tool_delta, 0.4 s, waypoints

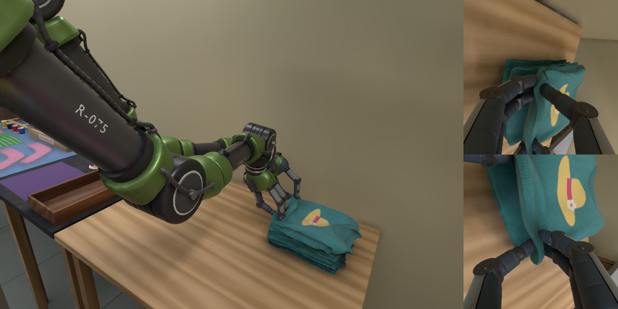R 151 454 671, 53 83 -20, 62 -54 -57, 2, tips 0 -14 143, 12 4 147, -12 6 148. L 217 454 773, 58 75 -31, 66 -66 -36, 1, tips 0 6 145, 12 -12 147, -12 -12 146. Base. Camera 557, 1 38 93, 100 -3 0

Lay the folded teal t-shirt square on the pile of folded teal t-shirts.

R501487499496499501498t500522489i500480490m500478488 L503488497496500500499t500476485i500522490m500519491 B500500500
